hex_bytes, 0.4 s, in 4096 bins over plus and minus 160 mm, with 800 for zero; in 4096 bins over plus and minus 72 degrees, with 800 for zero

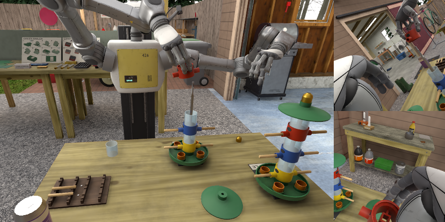R 61 138 672, 42 91 5, 13 0 -99, 45, tips 13 18 134, 26 79 136, 7 79 135, -11 47 60. L 355 201 771, -34 87 -37, 59 50 64, 66, tips 12 -10 134, 25 -92 136, 7 -92 135, -11 -44 72. Base. Camera 513, 1 41 91, 100 -1 0

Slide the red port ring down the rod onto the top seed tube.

8E180792E800800800B468008008008008008008008008008008008008007FF8018008008005C9800800800800800800800800800800800800800800800
